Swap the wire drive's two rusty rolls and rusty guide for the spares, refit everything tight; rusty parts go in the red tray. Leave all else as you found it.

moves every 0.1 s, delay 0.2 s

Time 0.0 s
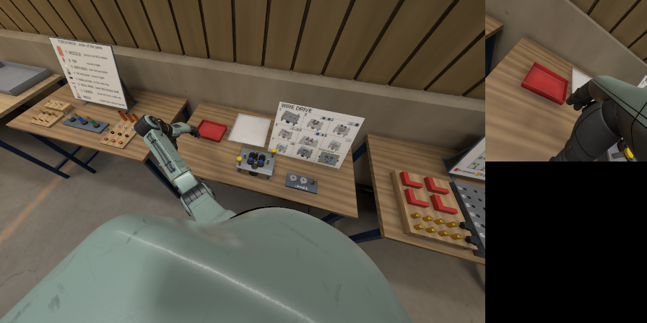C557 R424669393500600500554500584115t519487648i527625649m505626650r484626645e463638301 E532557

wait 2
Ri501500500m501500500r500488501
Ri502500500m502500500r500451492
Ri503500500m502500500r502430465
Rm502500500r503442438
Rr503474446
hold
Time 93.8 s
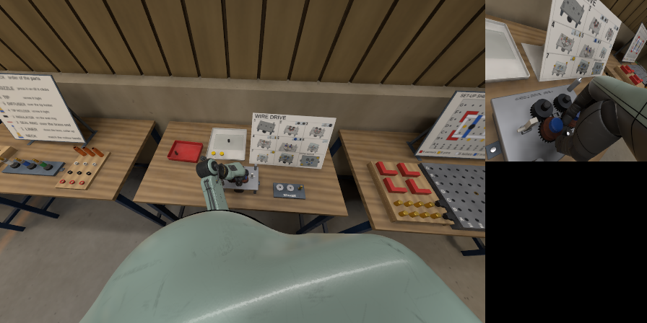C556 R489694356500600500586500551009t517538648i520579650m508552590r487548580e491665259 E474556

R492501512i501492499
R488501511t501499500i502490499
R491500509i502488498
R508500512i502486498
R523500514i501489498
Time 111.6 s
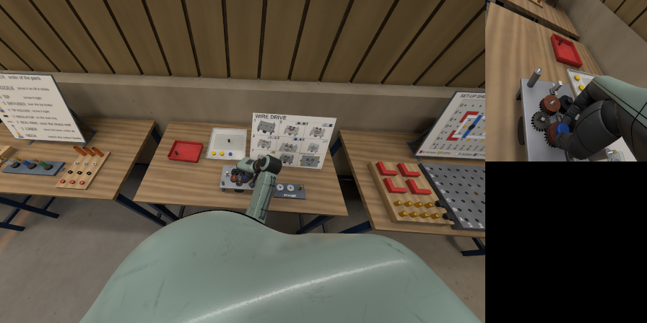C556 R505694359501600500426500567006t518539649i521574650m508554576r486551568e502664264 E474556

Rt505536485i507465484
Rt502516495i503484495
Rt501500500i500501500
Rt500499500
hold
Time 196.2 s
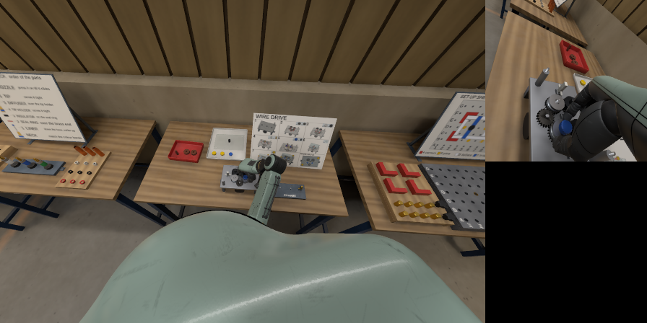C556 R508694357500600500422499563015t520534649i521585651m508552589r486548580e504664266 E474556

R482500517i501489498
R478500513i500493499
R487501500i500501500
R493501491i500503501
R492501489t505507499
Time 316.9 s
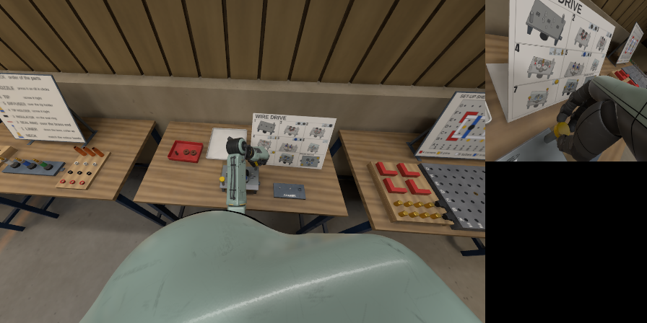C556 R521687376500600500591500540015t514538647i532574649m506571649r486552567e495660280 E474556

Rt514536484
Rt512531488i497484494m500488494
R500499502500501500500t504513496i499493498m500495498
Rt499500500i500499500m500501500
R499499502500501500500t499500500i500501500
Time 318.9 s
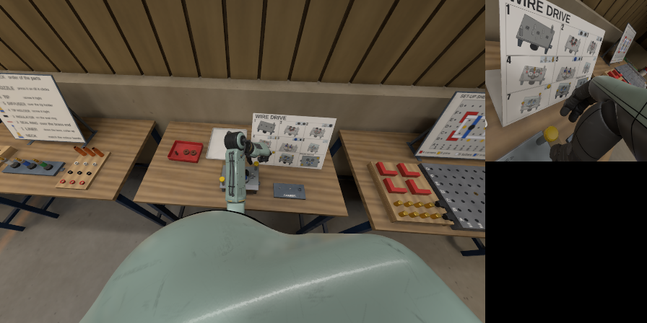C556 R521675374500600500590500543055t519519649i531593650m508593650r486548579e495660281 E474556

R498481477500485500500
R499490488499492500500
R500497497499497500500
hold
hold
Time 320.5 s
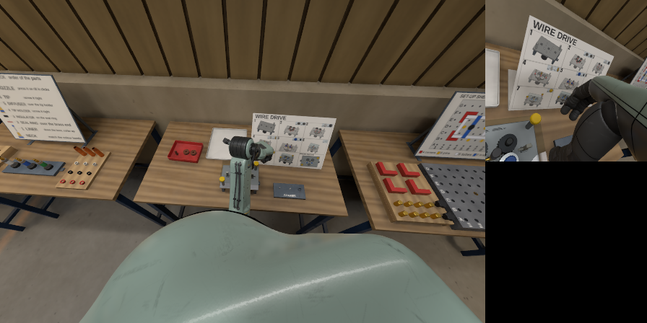C556 R520661362500600500572500569059t519517649i531596650m508596650r486548579e497662274 E474556

done
